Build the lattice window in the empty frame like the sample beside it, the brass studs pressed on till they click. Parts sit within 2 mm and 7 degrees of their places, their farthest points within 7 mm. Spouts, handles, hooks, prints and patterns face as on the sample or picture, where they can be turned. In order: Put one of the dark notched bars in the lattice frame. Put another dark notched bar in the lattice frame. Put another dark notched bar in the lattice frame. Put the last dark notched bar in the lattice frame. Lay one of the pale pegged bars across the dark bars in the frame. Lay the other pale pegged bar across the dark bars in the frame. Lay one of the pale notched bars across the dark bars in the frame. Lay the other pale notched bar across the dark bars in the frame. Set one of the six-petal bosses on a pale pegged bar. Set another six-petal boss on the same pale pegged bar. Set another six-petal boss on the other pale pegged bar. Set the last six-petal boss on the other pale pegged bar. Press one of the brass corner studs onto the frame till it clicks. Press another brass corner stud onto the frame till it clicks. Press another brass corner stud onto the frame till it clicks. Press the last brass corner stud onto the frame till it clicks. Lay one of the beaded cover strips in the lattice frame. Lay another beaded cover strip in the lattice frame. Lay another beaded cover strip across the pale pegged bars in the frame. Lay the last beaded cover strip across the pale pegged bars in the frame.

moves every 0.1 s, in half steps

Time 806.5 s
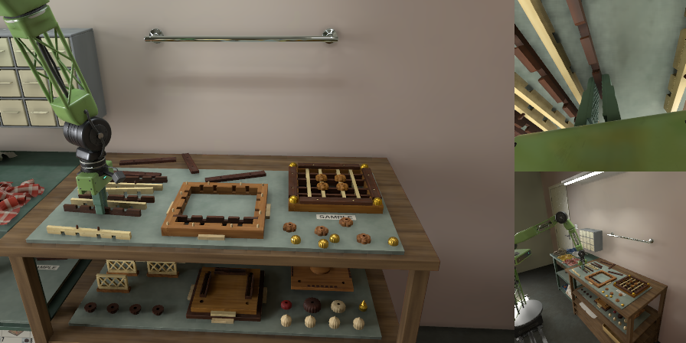C525 R391662508500600500485500401009e365492472

hold
R500482500
R503464499
R512448497
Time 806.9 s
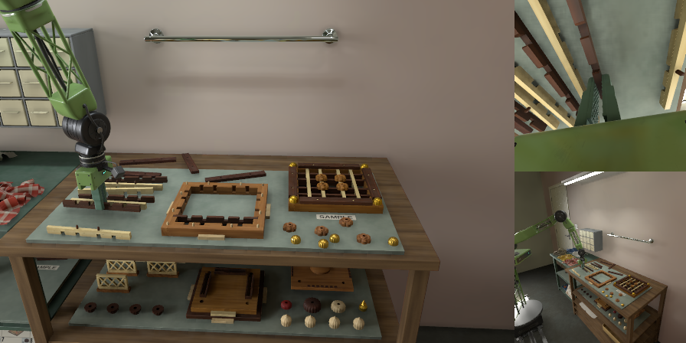C525 R391657508500600500485500401008e364489471

R528444498
R559454497499498502500
R587468494
R603486493501496503500
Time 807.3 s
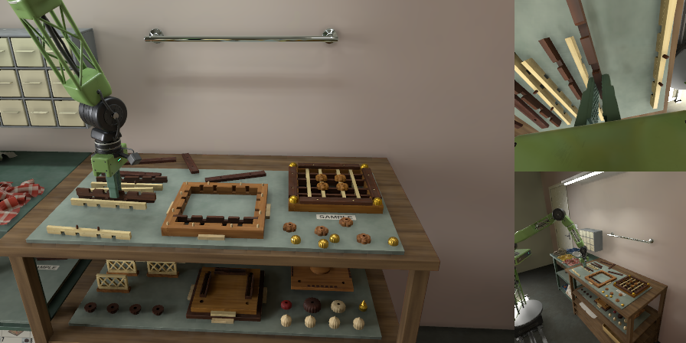C525 R406649507499600500486500401008e369484464

R605496492501496503500
R607500493
R607500493502498501500
R607500493501496503500
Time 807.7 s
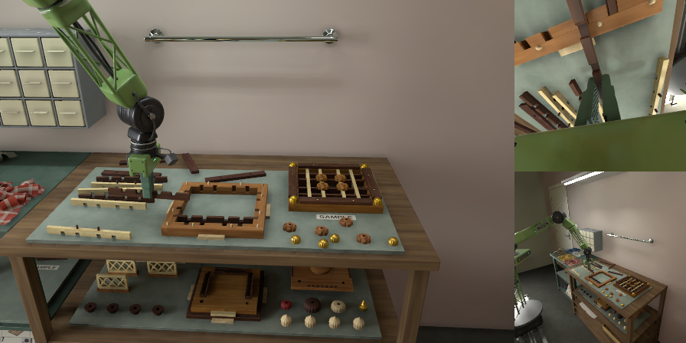C525 R428648506497600500488500401008e381490458

R609500494
R607502493500496500500
R607500493502496501500
R608500491501496503500
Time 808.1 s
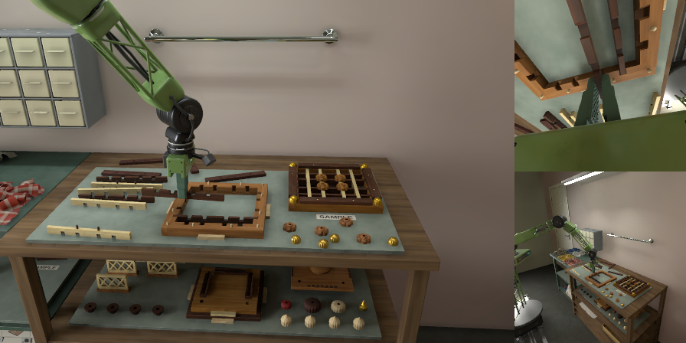C525 R452648504495600501491500400008e393500452

R605502494
R589504493500498500500
R573508495
R547520498500498500500
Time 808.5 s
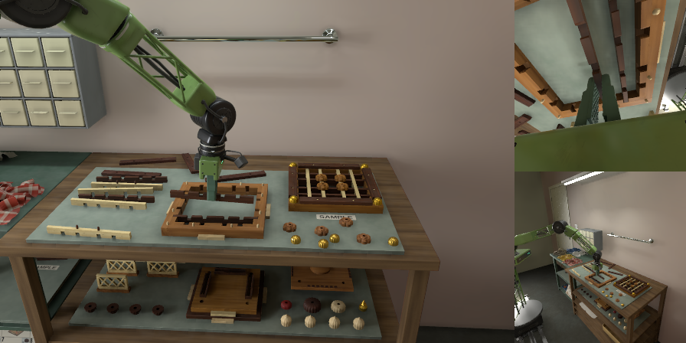C525 R470649503494600500493500400008e402512447

R522526499
R507518499
hold
hold
hold
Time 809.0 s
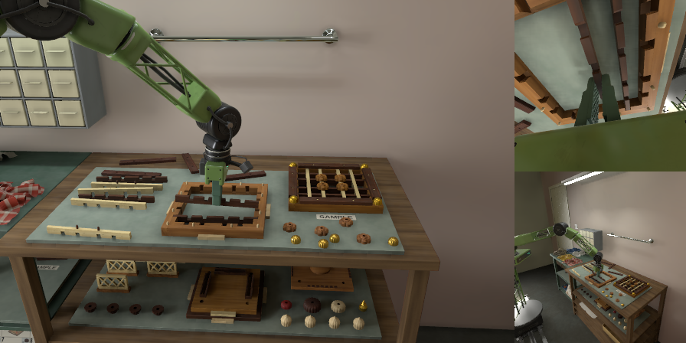C525 R471653502494600500493500400008e404517447

R500510500
R500518500
R503520499
R504510500
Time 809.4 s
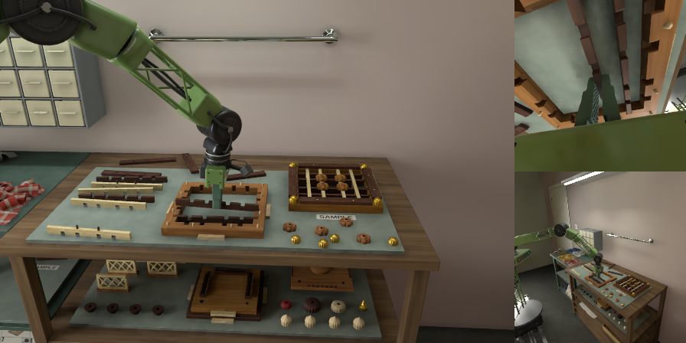C525 R472656502494600500493500400008e405519447

R504510500501500494500
R502516501500500491500
R500522500500500491500
R500526500501500494500
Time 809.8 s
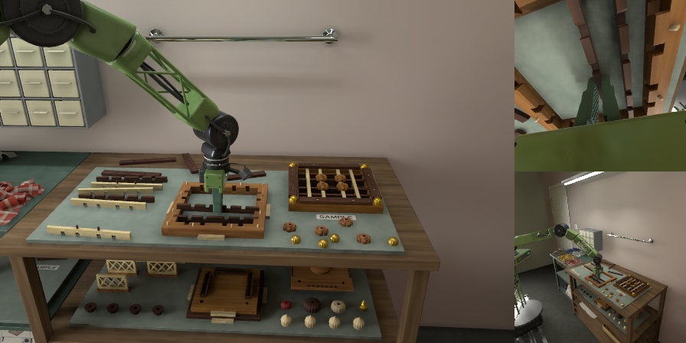C525 R472659502499600500493500400008e404520448

R500518500
hold
hold
hold
hold
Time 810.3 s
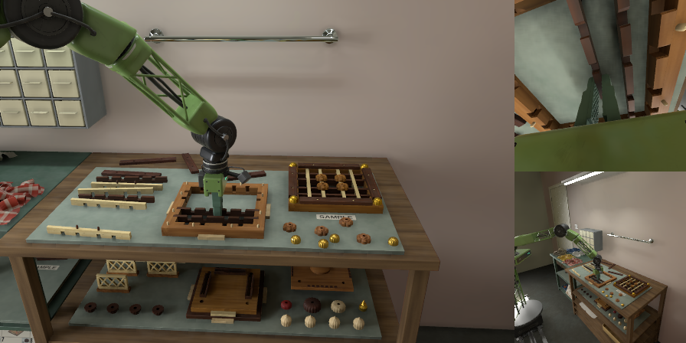C525 R472661502500600500493500400008e404521448

R500502500500500500511
hold
R500500500
hold
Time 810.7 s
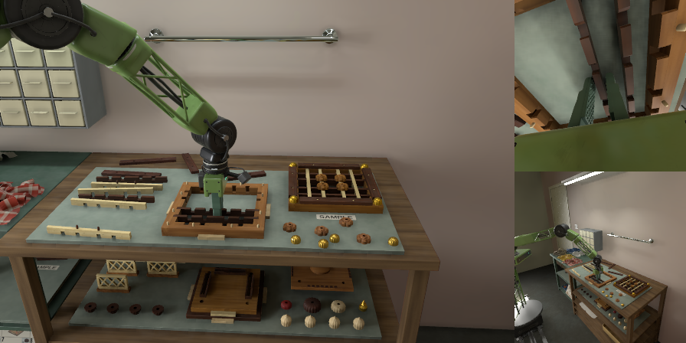C525 R472661502500600500493500400020e404521448

hold
hold
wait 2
R499482502
R495464502
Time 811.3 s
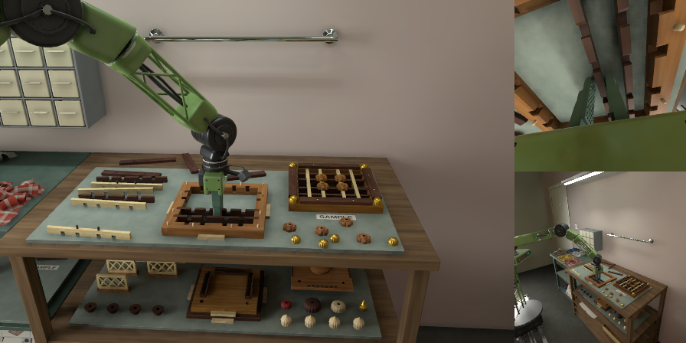C525 R472658503500600500493500400020e404520448

R474452508
R449456514
R422468525
R402482529
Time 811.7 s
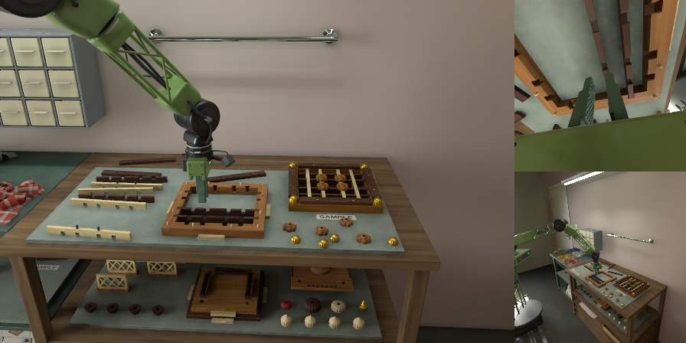C525 R459650506500600501493501400020e398508451

R392494531
R390498532
R392498533499502502500
R392502533
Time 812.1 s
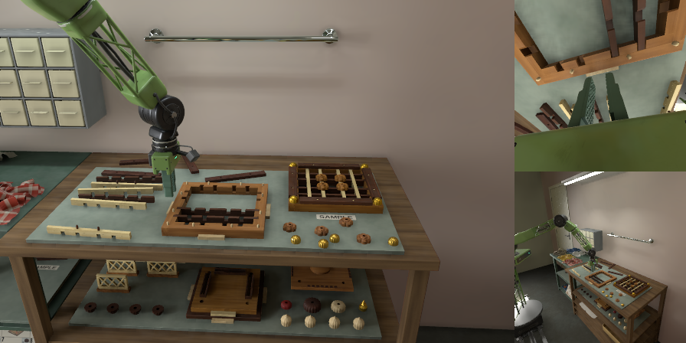C525 R436650513500600500493500400020e386499459

R392500533
R390500532500500500500
R392500533
R394500532
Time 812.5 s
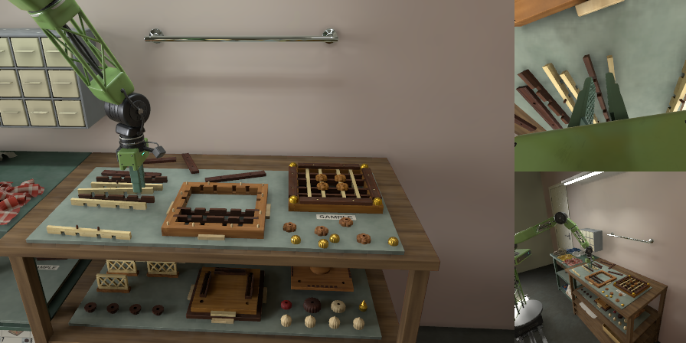C525 R413650520501600500492500400020e372493467

R402500529
R414502524
R441506517
R469510510
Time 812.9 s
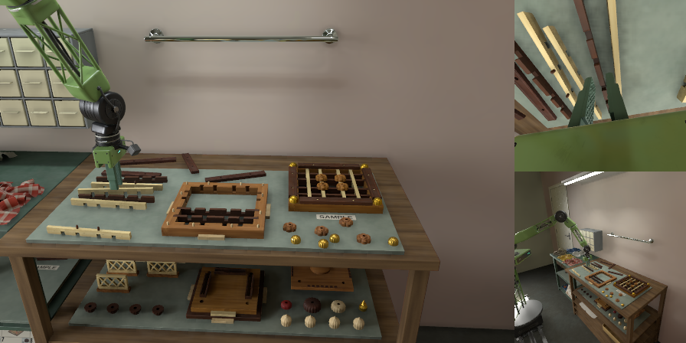C525 R397651525501600500492500400020e362490473

R487510505
hold
hold
hold
hold
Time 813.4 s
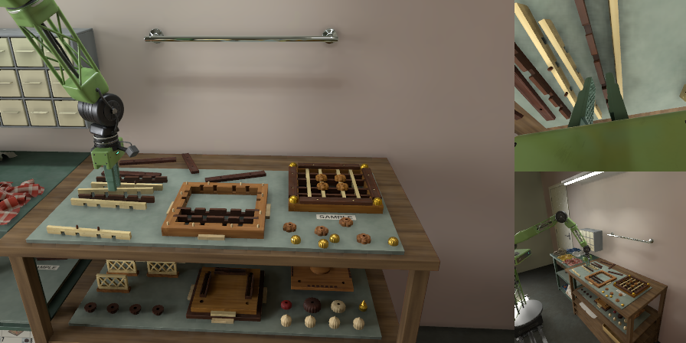C525 R396652525500600500492500400020e361491474

hold
R500516500
R500532500
R500538500
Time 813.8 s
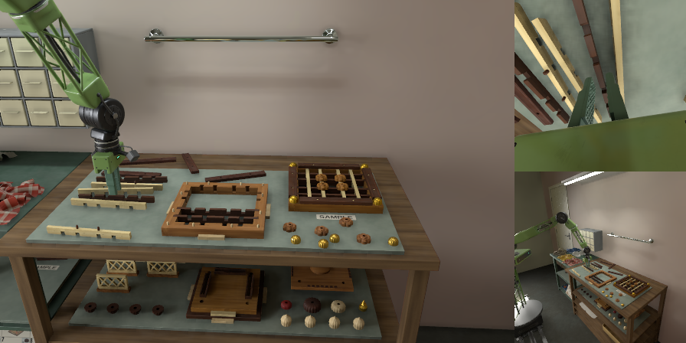C525 R396656525500600500492500400020e362493475

R500534500
R499528502
R499526502
R500516500
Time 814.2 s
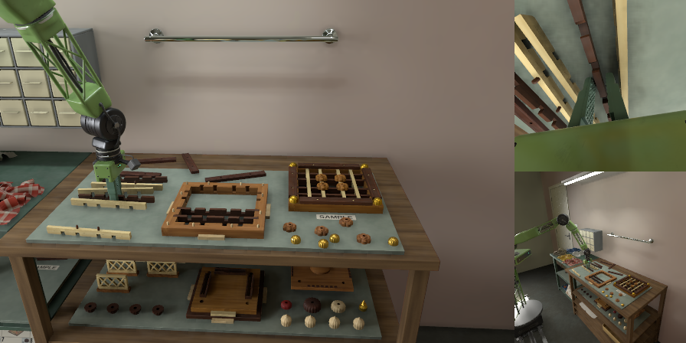C525 R396662526500600500492500400020e363498477

hold
hold
R500500500500500500481
hold
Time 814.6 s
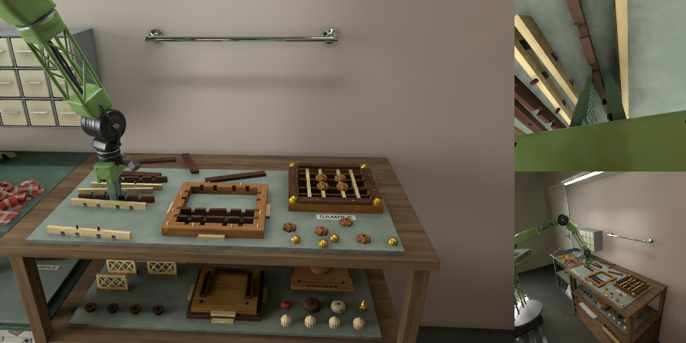C525 R396662526500600500492500400011e363499477

hold
hold
hold
hold
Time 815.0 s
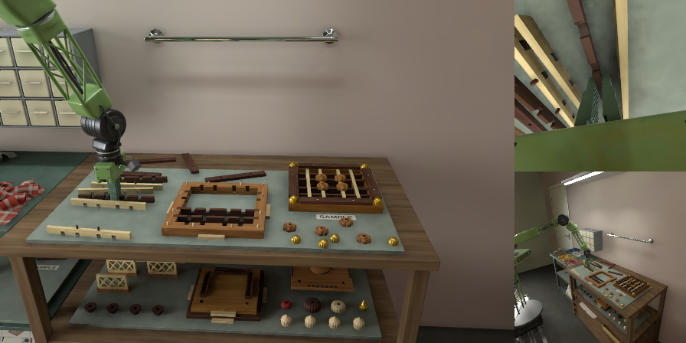C525 R396662526500600500492500400009e363499477

hold
hold
R500482500
R502464501
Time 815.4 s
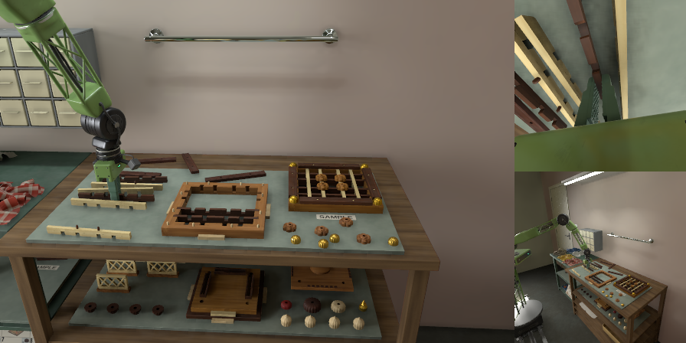C525 R396660526500600500492500400008e363498477

R512450499
R526448497
R554454494
R578468490499500502500
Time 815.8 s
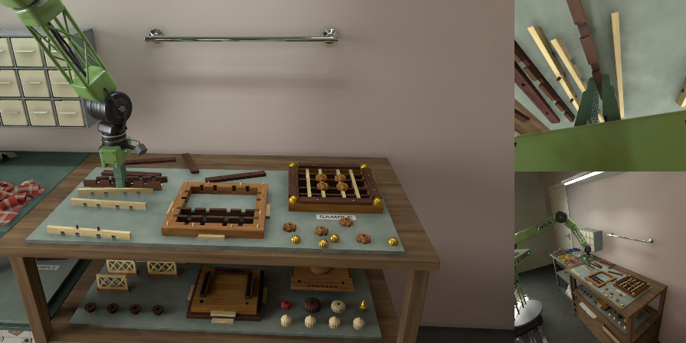C525 R404650525500600500492500400008e364491472

R595486490
R603494489501500503500
R603498487501500503500
R604502489
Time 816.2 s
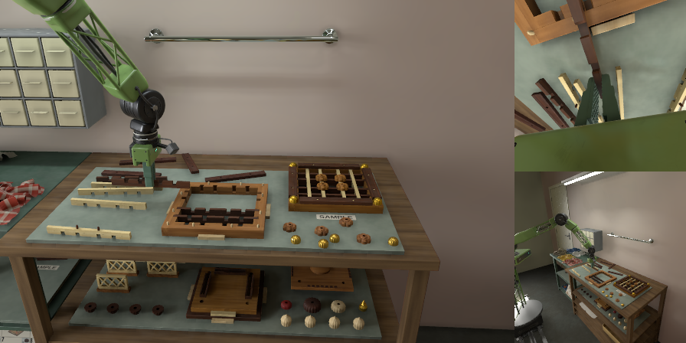C525 R426648522498600500492500400008e376496466

R604502489501500503500
R603500489
R603500489
R603500489500498500500
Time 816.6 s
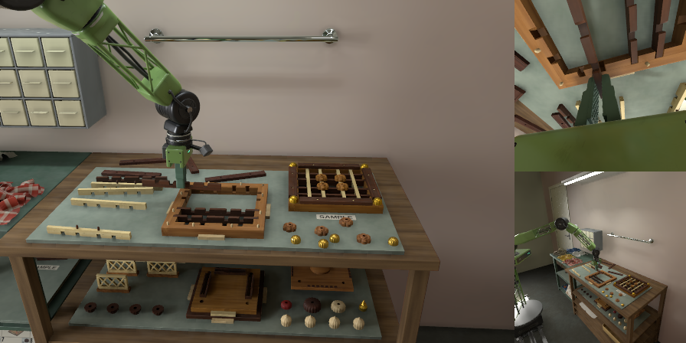C525 R448648520496600500492500400008e388506460

R603500489499498502500
R601502488501500503500
R588506491
R570510493
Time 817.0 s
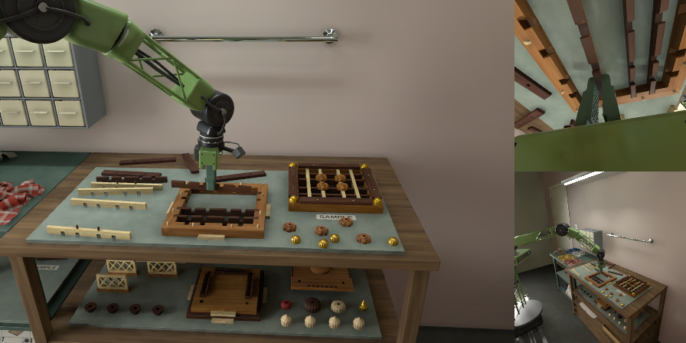C525 R468649517494600500493500400008e398519455

R542518495500500500500
R521524499
R506518501
hold
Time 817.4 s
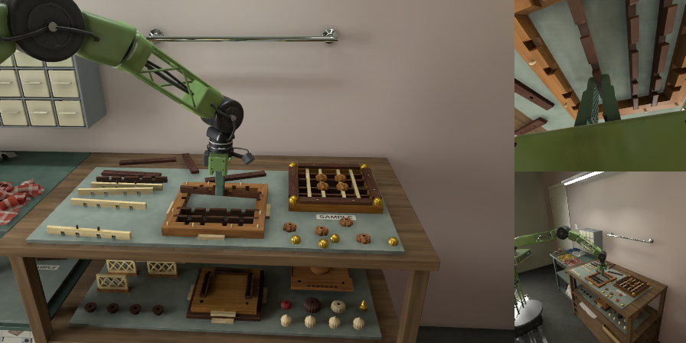C525 R472653517494600500493500400008e402527454

hold
R498502499
hold
R500508500
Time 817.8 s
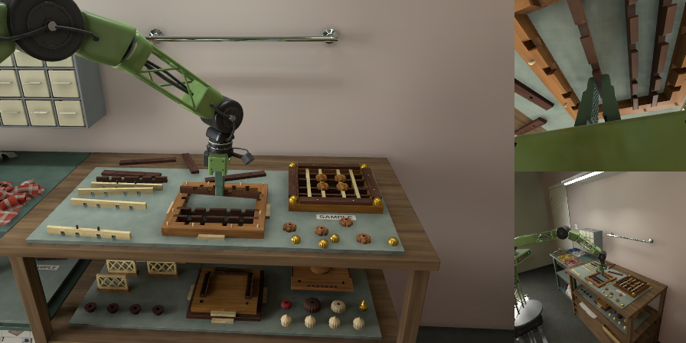C525 R472653517494600500493500400008e402527454

R501514498
R503516499
R505510498
R504512500500500496500
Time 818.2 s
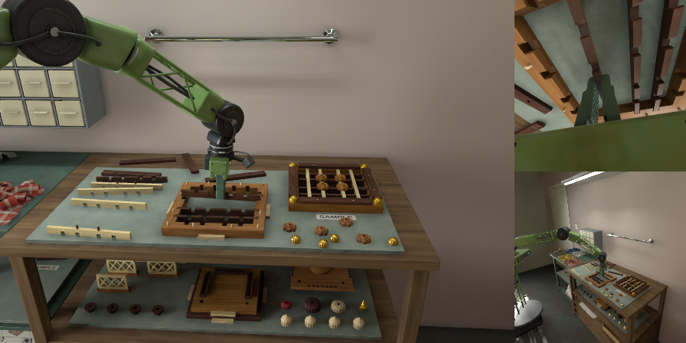C525 R473656517495600501493500400008e402529454

R504516500500500491500
R502522501500500491500
R500528500498500495500
R498520499499500497500
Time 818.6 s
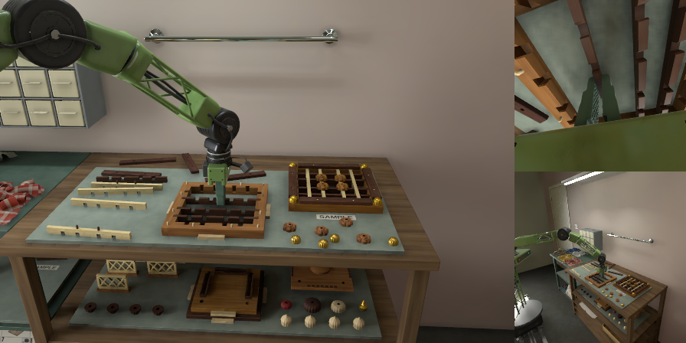C525 R473661517500600500493500400009e401531455

hold
hold
hold
R500502500501500498511
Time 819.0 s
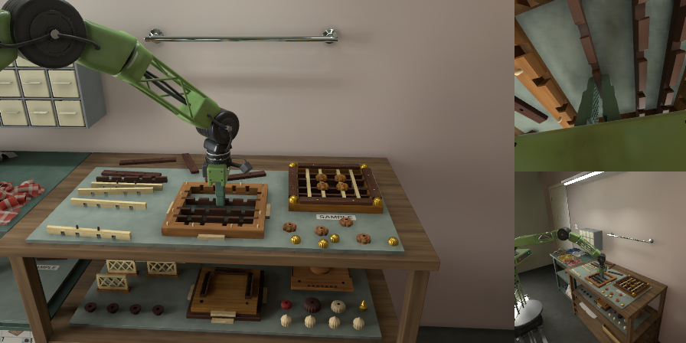C525 R473661517500600500493500400009e401530455

hold
R500500500498500499500
hold
hold
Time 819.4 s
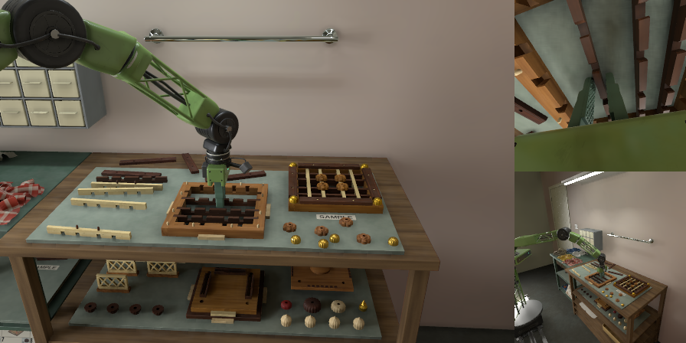C525 R473661517501600499493499400020e401530455

hold
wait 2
R500482500
R497466501
R482454509
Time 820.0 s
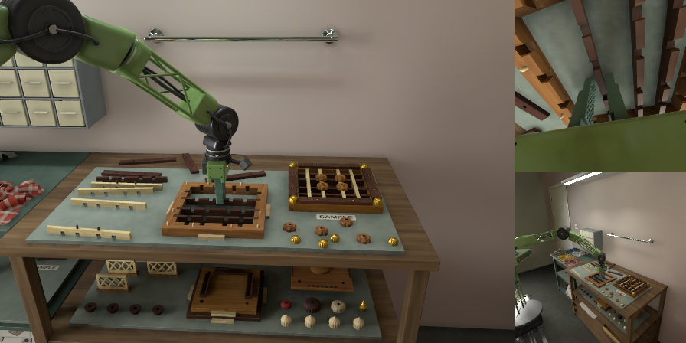C525 R473657517501600500493500400020e401527455

R462460520
R436468536500498500500
R418480543
R408492550500498500500
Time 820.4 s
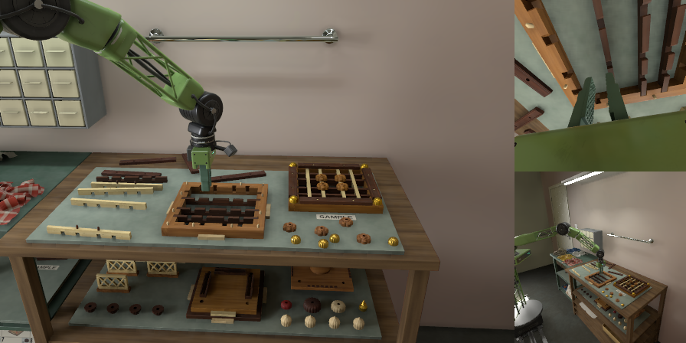C525 R460650523501600500494500400020e393517460

R406498549
R405500551499498502500
R407498551
R408500550500498500500
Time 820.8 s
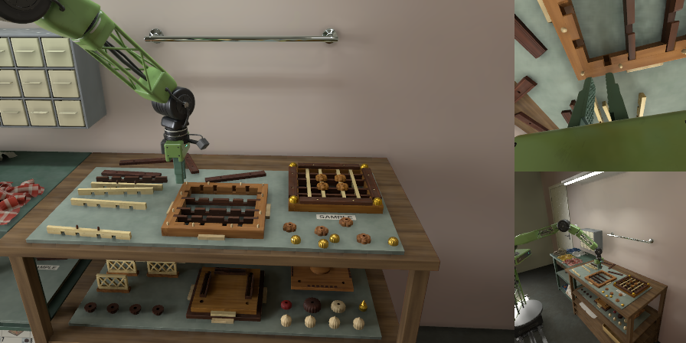C525 R440650534501600499495499400020e382512468

R406500549500498500500
R405500551
R405500551502498501500
R407500551502498501500
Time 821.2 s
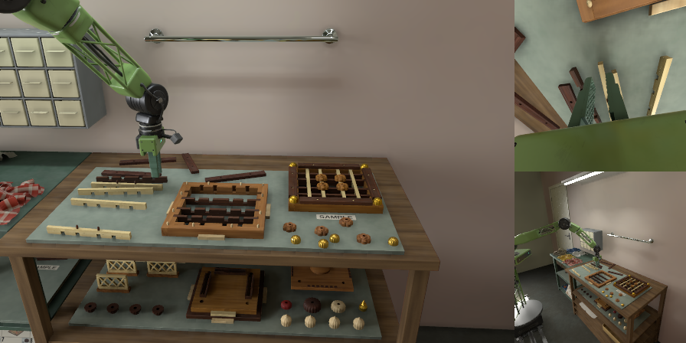C525 R420650545501600500497500400020e370508477

R408500550499498502500
R417500545499498502500
R429502537
R453506524
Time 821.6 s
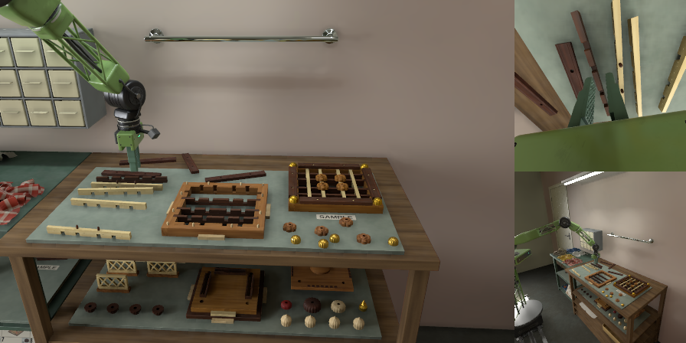C525 R403650555500600500498500400020e359507484

R474514512500498500500
R489510504
hold
hold
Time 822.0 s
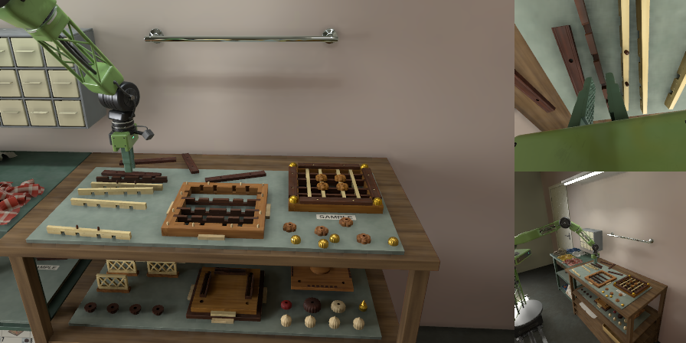C525 R399652556500600500499500400020e356508485

hold
hold
R502516501
R502532501
R500540500
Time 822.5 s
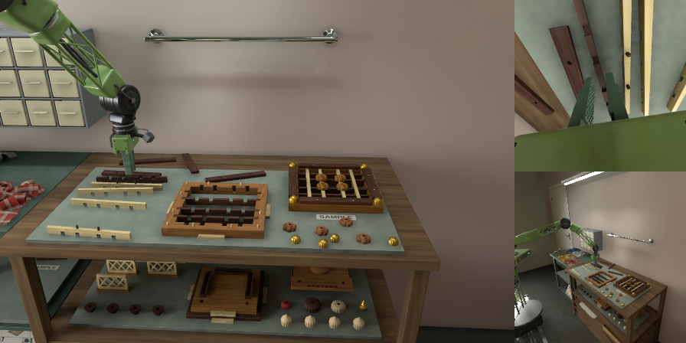C525 R399655556500600500499500400020e357511486

R500532500
R500528500
R502528501
R500516500
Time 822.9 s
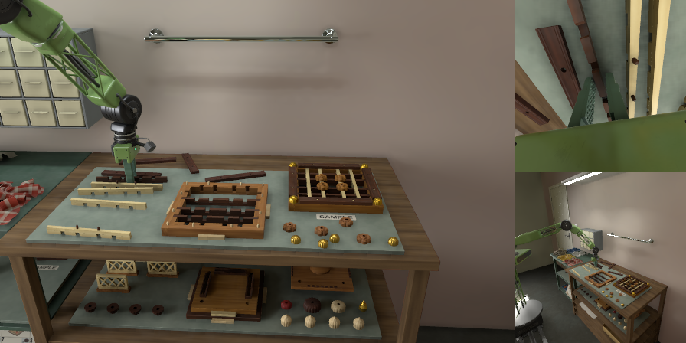C525 R399662556500600500499500400020e358516487

hold
hold
R499500502500500500481
hold
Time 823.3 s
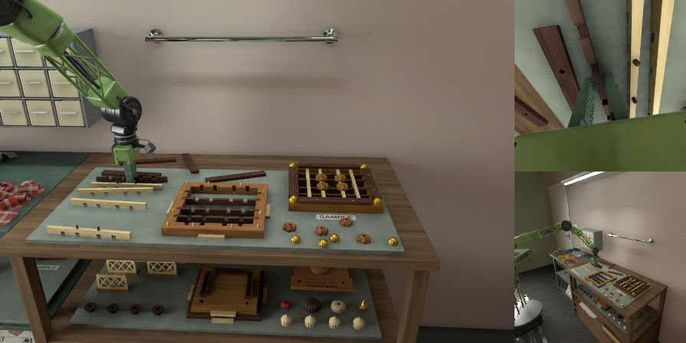C525 R399662556500600500499500400019e358516487

R500500500
hold
hold
hold
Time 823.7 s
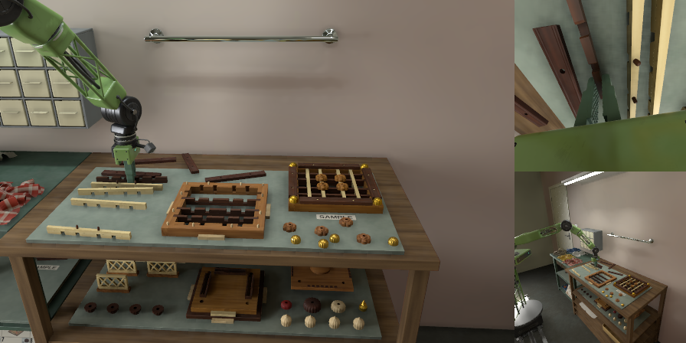C525 R399662556500600500499500400009e358516487

hold
hold
R500482500
R503464499
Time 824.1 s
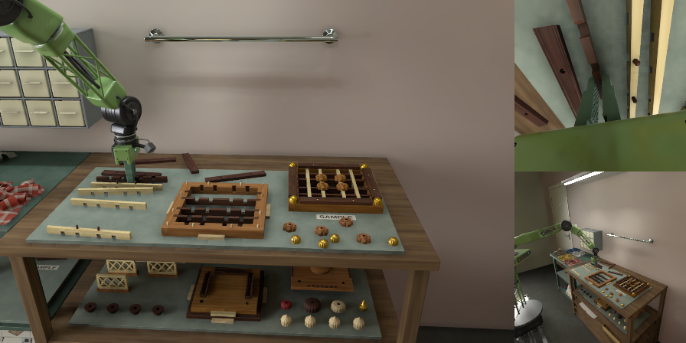C525 R399661556500600500499500400008e358515487

R511448496
R527446490
R554456479499502502500
R579468469
